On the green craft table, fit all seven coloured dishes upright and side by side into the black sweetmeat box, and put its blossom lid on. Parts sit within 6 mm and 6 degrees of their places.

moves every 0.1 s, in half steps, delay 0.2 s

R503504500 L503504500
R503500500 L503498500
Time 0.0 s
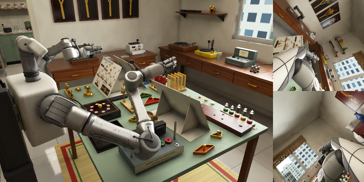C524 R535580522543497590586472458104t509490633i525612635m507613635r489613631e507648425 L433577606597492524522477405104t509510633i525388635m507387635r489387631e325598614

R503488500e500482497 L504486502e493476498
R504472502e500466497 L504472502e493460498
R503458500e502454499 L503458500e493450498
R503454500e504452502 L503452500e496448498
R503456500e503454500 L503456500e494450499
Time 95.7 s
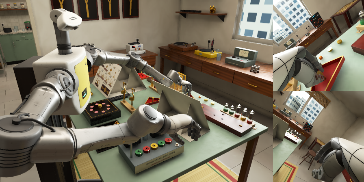C524 R542618399539591517583458536027t515529634i525572636m506572635r489573631e430569334 L602681625516598507410517461007t517461635i526440636m506437635r489444631e489601614

L489402481498534501500t501488496i499507497e476402535
Re496494501 L485404476498536501500t501489496i499508497e474402529
L480410473498538501500t500489496m500504498e472406523
L473412467498538501500t500489496e471408519
L464420462500536503500t500489496e466410515
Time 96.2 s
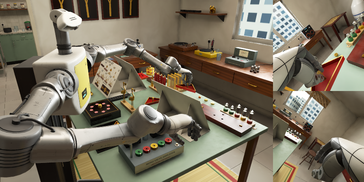C524 R542618399539591517583458536027t515529634i525572636m506572635r489573631e430569334 L598653620518598502403518486006t517461634i526440636m506437635r489444631e483579623

L457430455500536503500t500489497e465420513
L449438451498538501500t500489497e459432515
L444442447498538501500t500489497i498507498
L442442448500536503500t500488497
L443436453500536503500t500488496
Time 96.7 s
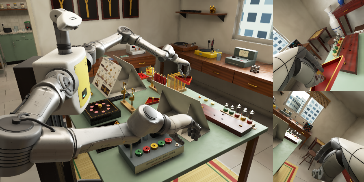C524 R542618399539591517583458536027t515529634i525572636m506572635r489573631e430568334 L588631608518598497404518519006t517461634i526440635m506438635r489444631e474558628

L447428462498534501500t500488496
L453424470498530501500t500489496
L462434479500520503500t500489496
L472448486500510503500t500489496
L487472492t500489496
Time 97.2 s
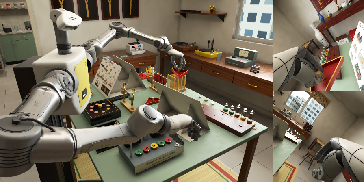C524 R541618399539591517583458536027t515529634i525572636m506572635r489573631e430569334 L573613596516598492414518547006t517461634i525440636m506438635r489444631e461550632

L497494500t500489496
Lt500489497
Lt499489497
L504502502498500501500t499489497
Lt499489496
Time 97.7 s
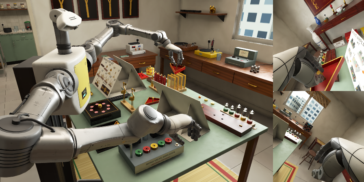C524 R542618399539591517583458536027t515529634i525572636m506572635r489573631e430569334 L569605594515598491416517551006t517461634i525440636m506438635r489444631e458548633

Lt499489496 B497499500
L502504503t499489496 B490497500
Lt499489497 B479494500
Lt499489497 B467490500
Lt499489497 B457487499
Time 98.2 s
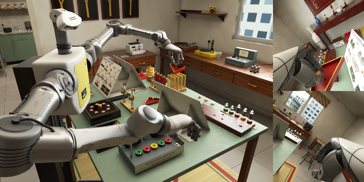C524 R541618399538591517583458536027t515529634i525572636m506572635r489573631e428568334 L568606593514599491415517551006t517461634i525440636m506438635r489444631e456548632

Lt499489496 B448484499
Lt499489496 B443482500
Lt499489496 B439481500
Lt499489497 B437481500
Lt499489497 B436481500
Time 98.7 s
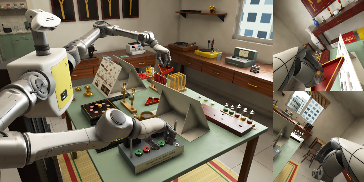C524 R515618392539591517583458536027t515529634i525572636m506572635r489573631e405569327 L543605587515598491416517551006t517461634i525440636m506438635r489444631e434548625

Lt499489497 B439481500
Lt499489497 B444483499
Lt499489496 B451485499
Lt498489496i498508497 B459488500
Lt498489496 B469491500
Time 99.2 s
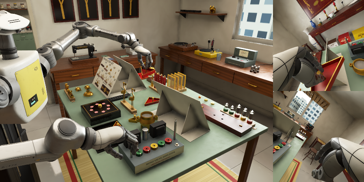C524 R482618382539590517583457536027t515529634i525572636m506572635r489573631e372568318 L510605576515598491416517551006t517461634i525440636m506438635r489444631e400548616

Lt498489497 B481494500
Lt498489497 B493498500
Lt498488496i499507497
Lt498488496
Lt498488496
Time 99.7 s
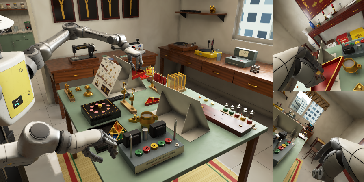C524 R469618379539591517583458536027t515529634i525572636m506572635r489573631e357568314 L496606574515599491416517551006t517461634i525440636m506438635r489444631e385548612

Lt498489496
Lt498489497
Lt498489497
Lt498489497
Lt498488496
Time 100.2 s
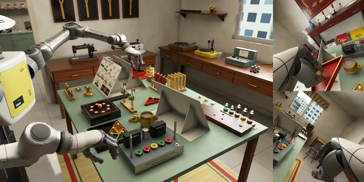C524 R469618378538591517583458536027t515529634i525572636m506572635r489573631e357568314 L497606573514599491416517551006t517461634i525440635m506438635r489444631e385548613

Lt498488496
Lt497489496
L488508494500502500500t497491497m501502499
L467524479500506500500t497492497i499506498
L448540464500514500500t497492497i499505498m500502499
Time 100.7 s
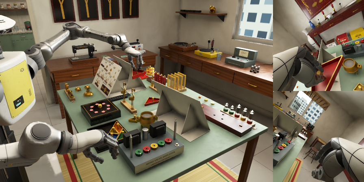C524 R469618379538591517583458536027t515529634i525572636m506572635r489573631e357568314 L497606573514599491416517551006t517461634i525440635m506438635r489444631e385548613

L434552451498524501500t498493497
L431560447500532503500t498493498
L431562444500536503500t498493498i499504499
L433564443500538503500t498493499
L436564443500538503500t498493498
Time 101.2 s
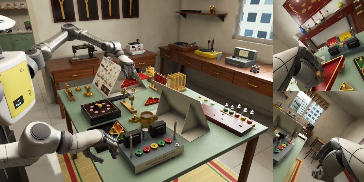C524 R469618379538591517583458536027t515529634i525572636m506572635r489573631e357568314 L482619561512599489427516566007t517462634i525440635m506438635r489444631e381550615

L441566444500538503500t498493498
L444566447500538503500t498493498e528518494
L445568449500540503500t498494498
L446568450500540503500t498494498
L443572450500538503500t498494498
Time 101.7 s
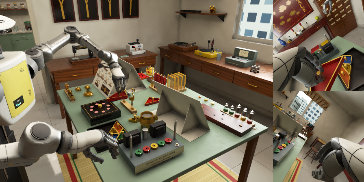C524 R469618379538591517583458536027t515529634i525572636m506572635r489573631e357568314 L466636545506599486454515588007t517461634i525440636m506437635r489444631e384554615

L443572450500538503500t498494498
L444576452500536503500t498493498e544536485
L447580452501536502500t498493498
L451578457501532502500t498493499
L457574465500528500500t498494499
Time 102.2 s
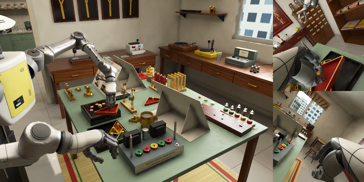C524 R469618379538591517583458536027t515529634i525572636m506572635r489573631e357568314 L451656531499599486487514598007t517462634i525440636m506438635r489444631e394564612

L469566475500520500500t498493498
L480556487t498493498m500501500
L491538494t498493498
L494516499t498494498
Lt498494498m500502499
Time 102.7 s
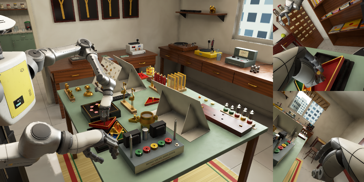C524 R469618379538591517583458536027t515529634i525572636m506572635r489573631e357568314 L444673524496599487505513599007t517461635i525440636m506437635r489444631e403576608

Lt498494498
Lt498494498
Lt498494498
Lt498494498
L497496502t498493498
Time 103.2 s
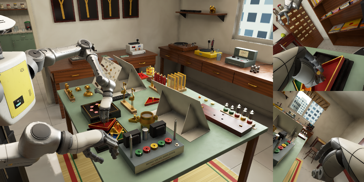C524 R469618379538591517583458536027t515529634i525572636m506572635r489573631e357568314 L443675523496599487505513599007t517462635i525440636m506437635r489444631e403577608

L494494502t498493498e503488498
Lt498494498
Lt498494498
L497500502t498494498
Lt498493498
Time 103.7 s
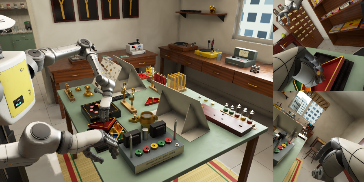C524 R469618379538591517583458536027t515529634i525572636m506572635r489573631e357568314 L443674523496599487504513599007t517462634i525440636m506437635r489444631e404576608

Lt498493498
L500502500503498498500t498494498
L502506499505496496500t498494498
L502510499502498496500t498494498
L498514501500500497500t498493498
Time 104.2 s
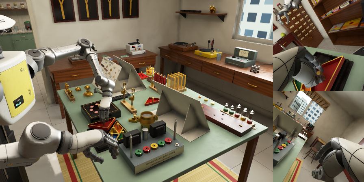C524 R469618379538591517583458536027t515529634i525572636m506572635r489573631e357568314 L443675523497599489504512599007t517462634i525440636m506437635r489444631e404575608

L498518501t498493498
L498518501t498494498
L500518503t498494498
L501518504t498494498
L501516504t498494498
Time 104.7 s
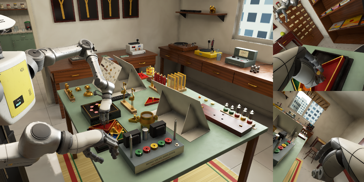C524 R469618379538591517583458536027t515529634i525572636m506572635r489573631e357568314 L443679523498599489503511599007t517462634i525440636m506437635r489444631e405577607

L501514504t498494498
Lt498494498
L498504504t498494498
Lt498493499
Lt498494499
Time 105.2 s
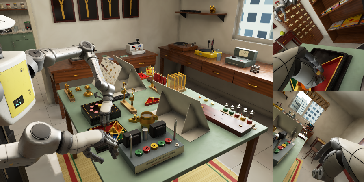C524 R469618379538591517583458536027t515529634i525572636m506572635r489573631e357568314 L443683523498599489503511599007t517462634i525440636m506437635r489444631e406580606

Lt498495499i499503499
Lt499498499i500501500m500501500
L498500501t500500499i500499500m500499500
Lt500501500r500499500
Lt500501500i500499500m500499500r500498500
Lt500501500i500499500m500499500
Lt500503500i500497500m500497500r500497500
Lt499506500i500492500m500493500r500492500
Lm500495500r500491500
Lt500503500r500491500
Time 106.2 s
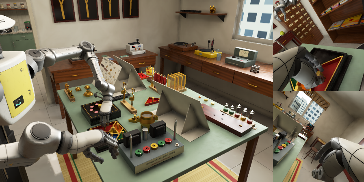C524 R469618379538591517583458536027t515529634i525572636m506572635r489573631e357568314 L443683523498599489503511599013t516464634i525437636m506434635r489441631e406580606

Li499498500r500493500
Lr500496500
L498496504
L501470512500496500500
L508438524500492500500t500501500r500499500
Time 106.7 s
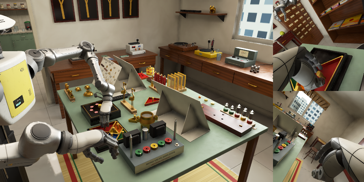C524 R469618379538591517583458536027t515529634i525572636m506572635r489573631e357568314 L443683523498599489503511599023t515469634i525430636m506430635r489430631e406580606

L516422545502486499500t500502500i500498500m500498500r500497500e462442523
L523420565502478499500e452440526
L528424579500474500500e440444527
L530430585501472502500t500501500
L531434586501472502500
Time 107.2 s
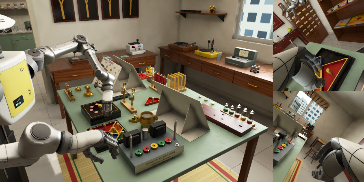C524 R469618379538591517583458536027t515529634i525572636m506572635r489573631e357568314 L448666534500600490490510599026t515470634i525428636m506428635r489427631e397569611

L534434587503472500500
L531438586503472500500
L533438588503472500500
L531438589502472499500
L531438589502472499500e464470505
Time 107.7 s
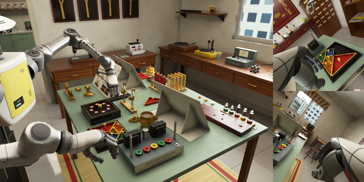C524 R469618379539591517583458536027t515529634i525572636m506572635r489573631e357568314 L456648557502600492465508593027t515471634i525428636m506428635r489427631e381559617

L529438586501474502500
L527440584501478502500
L523450575501486502500
L518460561502492499500
L511476534
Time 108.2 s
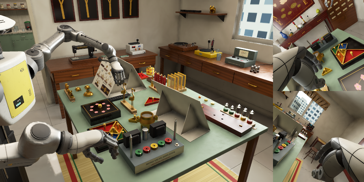C524 R469618379538591517583458536027t515529634i525572636m506572635r489573631e357568314 L464632579503600493444507583027t515471634i525428636m506428635r489427631e372552618

L503492515
hold
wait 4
L497502502
hold
hold
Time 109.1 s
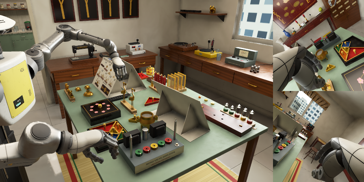C524 R469618379538591517583458536027t515529634i525572636m506572635r489573631e357568314 L466627586504600494443507582027t515471634i525428636m506428635r489427631e371552618

hold
B502501500
B508505500
B518510500
B529516500
B538521500
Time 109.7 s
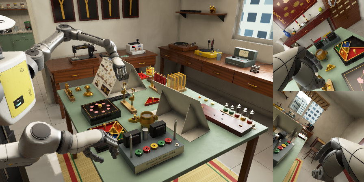C524 R470618379539591517583457536027t515529634i525572636m506572635r489573631e358568315 L466627586504600494443507582027t515471634i525428636m506428635r489427631e372552619

B544526500
B549529500
B553531500
B555531501
B555531501
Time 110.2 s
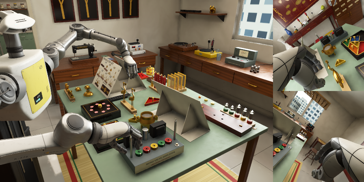C524 R492618391538591517583458536027t515529634i525572636m506572635r489573631e380569326 L488628598504600494443507582027t515471634i525428636m506428635r489427631e394552630

B553530500
B550529501
B544526500
B536521500
B526515500
